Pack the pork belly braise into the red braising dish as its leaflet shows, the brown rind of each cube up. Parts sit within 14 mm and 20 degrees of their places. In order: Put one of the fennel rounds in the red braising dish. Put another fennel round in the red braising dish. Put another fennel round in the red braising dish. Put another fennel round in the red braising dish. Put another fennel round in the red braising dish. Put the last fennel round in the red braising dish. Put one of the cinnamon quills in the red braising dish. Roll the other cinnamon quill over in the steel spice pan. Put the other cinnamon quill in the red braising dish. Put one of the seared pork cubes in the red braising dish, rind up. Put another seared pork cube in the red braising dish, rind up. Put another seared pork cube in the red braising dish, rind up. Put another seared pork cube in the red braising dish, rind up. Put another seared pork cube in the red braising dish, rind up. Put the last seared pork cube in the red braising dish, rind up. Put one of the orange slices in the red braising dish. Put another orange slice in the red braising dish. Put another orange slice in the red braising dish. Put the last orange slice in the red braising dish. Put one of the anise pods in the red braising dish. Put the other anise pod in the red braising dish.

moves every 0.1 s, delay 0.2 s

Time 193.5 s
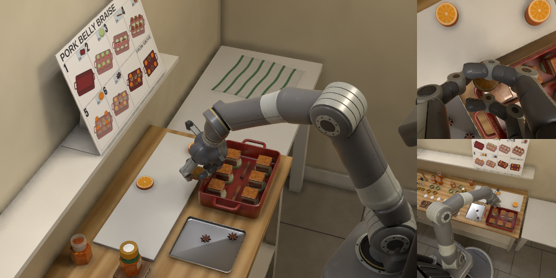C540 R489814589476593526576501565046t500464676i530479641m500533678r470479641e568698514

R513505498
hold
R500500500
hold
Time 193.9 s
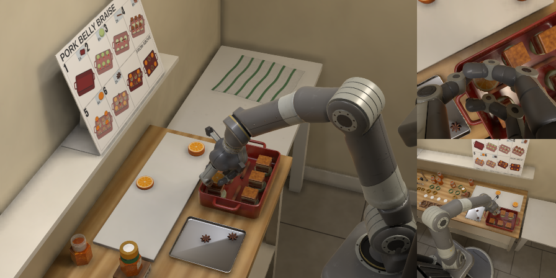C540 R501818586477594527577500564046t500464676i530479641m500533678r470479641e575695513

hold
R500503500499500500500
R499507500
R499509501
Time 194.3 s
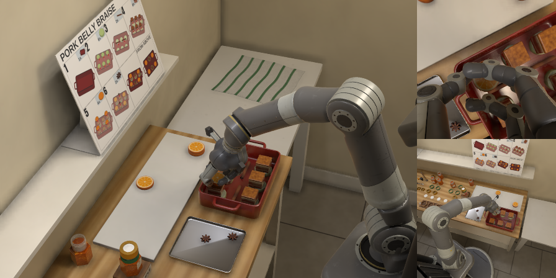C540 R501818586478594527577500564045t500464676i530479641m500533678r470479641e575696513

R500508500
hold
R500501500
hold
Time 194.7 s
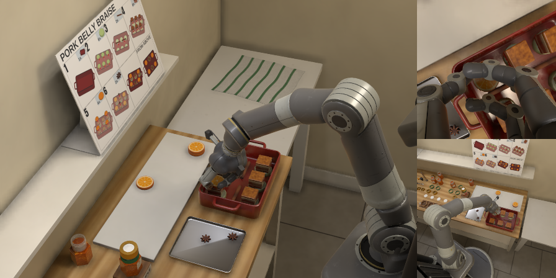C540 R501822586478594526577500564045t500464676i530479641m500533678r470479641e573696514

hold
Rt500491500m500506500
Rt500489500
Rt500488501m500507501
Rt500492500m500507500
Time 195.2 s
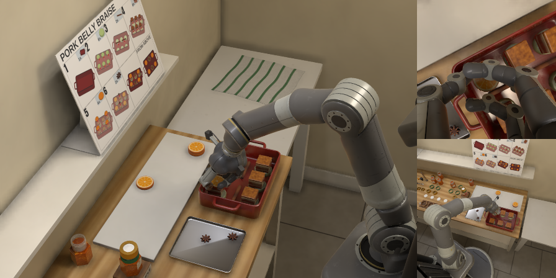C540 R500822587478594526577500564047t500463676i530479641m500533678r470479641e573697514

Rt500497500
Rm500503500
Rt500501500
hold
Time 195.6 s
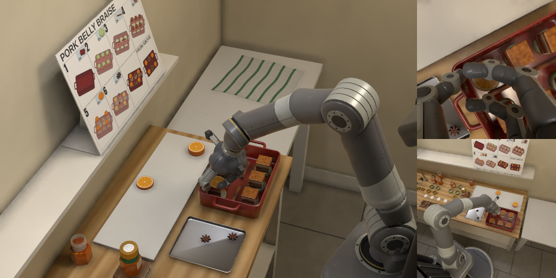C540 R500822587478594526577500564066t500452676i530479641m500542678r470479641e573697514

hold
R500490501499500499500
R499481505
R494478519497500498500
R489482535494501495500
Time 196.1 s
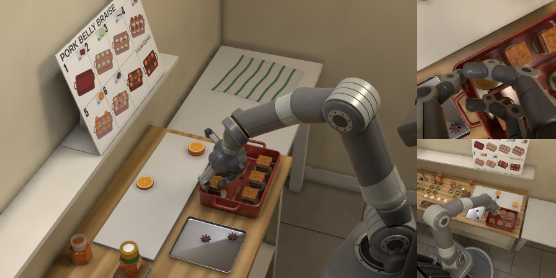C540 R500819587478594525577500564067t500453676i530479641m500543678r470479641e573696514

R484490547492502493500
R483497552491502493500
R484500550491501493500
R486501548492501494500
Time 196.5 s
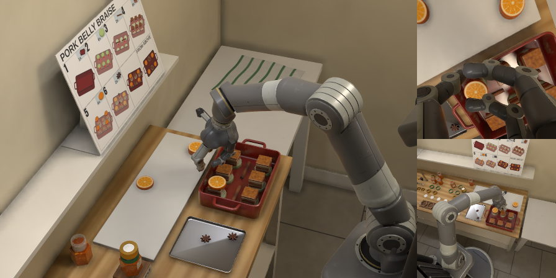C540 R496812603487598517578500563067t500453676i530479641m500543678r470479641e565701521

R487502543493501495500
R487503540494502496500
R488504536495501496500
R491504529496500498500
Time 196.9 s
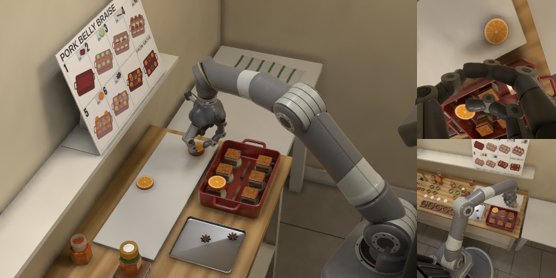C540 R490813623497600505579500561066t500453676i530479641m500543678r470479641e550717540

R494503520498501499500
R497501510
hold
hold
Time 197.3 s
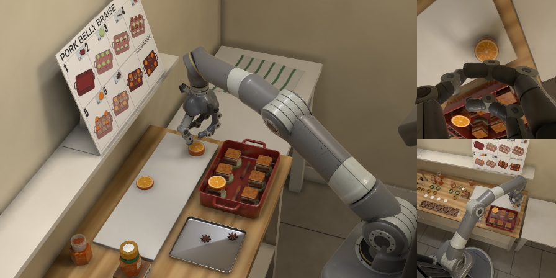C540 R487815634501600499580500560066t500453676i530479641m500543678r470479641e544733554

hold
R497506503
R495513506500499500500
R493521509
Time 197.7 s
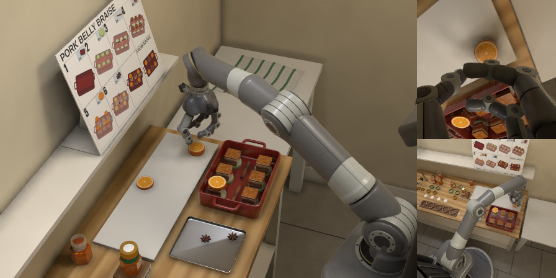C540 R486815634500600500580500560066t500453676i530479641m500543678r470479641e544733555

R493525509
R495524507
R497519505501500501500
R498514502
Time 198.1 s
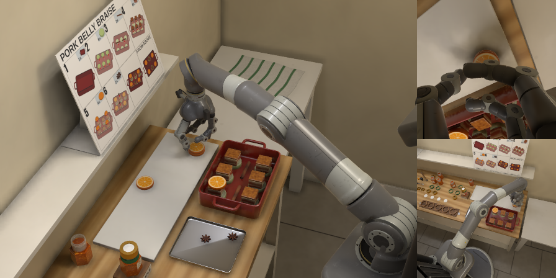C540 R484824638501600499580500560066t500453676i530479641m500543678r470479641e541741559

R499511500
R500506500
hold
hold
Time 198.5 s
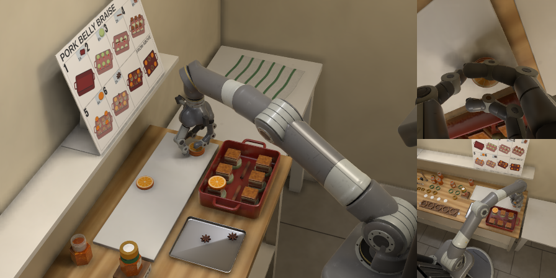C540 R483830639500600500580500560066t500453676i530479641m500543678r470479641e540744560

hold
Rt500508500m500494500
R500500500
Rm500494500
Rm500495500
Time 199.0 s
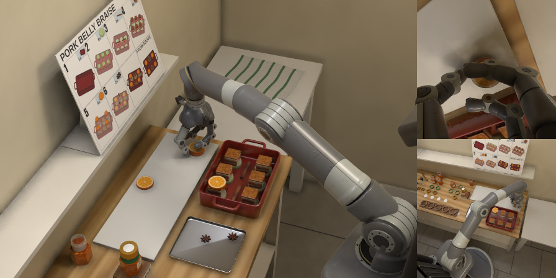C540 R483830639500600500580500560065t500454676i530479641m500542678r470479641e540744560

hold
Rt500502500m500496500
Rt500503500m500495500
Rt500505499m500494499
Rt500506499m500493499
Rt500507498m500493498
Rt500507498
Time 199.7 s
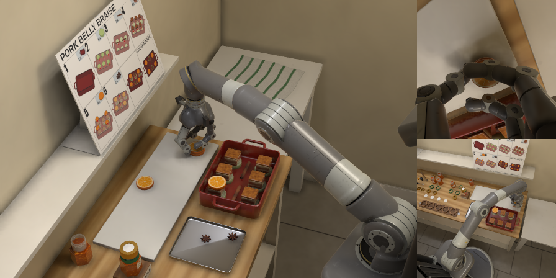C540 R483830639500600500580500560051t500461676i530479641m500535679r470479641e540744560

hold
R500499500
R500494500
R500487500
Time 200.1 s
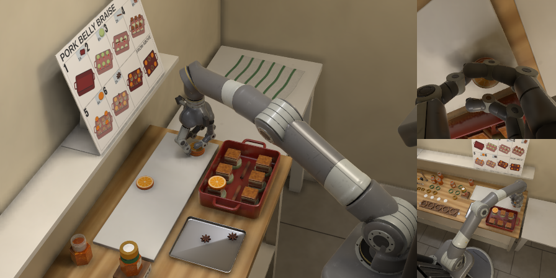C540 R483830639500600500580500560049t500463675i530479641m500535678r470479641e540744560

R500477500
R503469499
R513465494
R526466488
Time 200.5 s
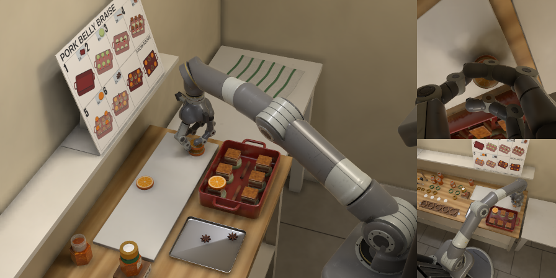C540 R483825639500600500580500560048t500464675i530479641m500535678r470479641e541742560

R537479482499501500500
R543493480
R544504479
R542507480500501499500
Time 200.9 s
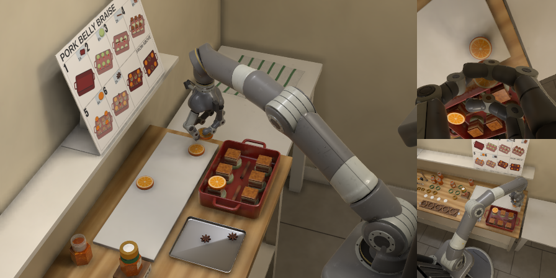C540 R493812634499600500580501560047t500464675i530479641m500534678r470479641e547727553

R534508483
R523508489
R512506494
hold
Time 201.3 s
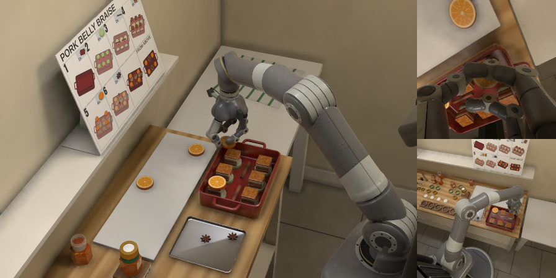C540 R510814625499600500581501559046t500464675i530479641m500534678r470479641e556713543

hold
hold
R500506501
R500511500
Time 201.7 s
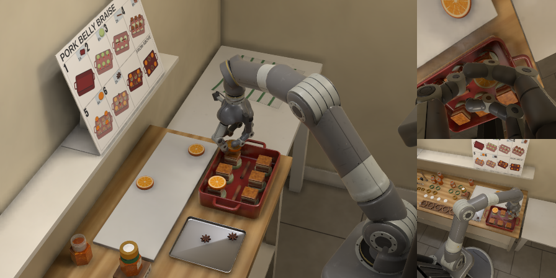C540 R514816624500600500581500559046t500464675i530479641m500534678r470479641e557712542

R500513500
R500510500
R500506500
hold
